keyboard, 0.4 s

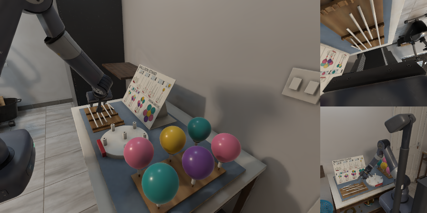R -322 374 753, -39 71 59, -84 -1 -54, 55. Base. Camera 1340, 2 45 90, 100 -5 0

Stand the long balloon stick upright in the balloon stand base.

> a57 f26 w44 x30
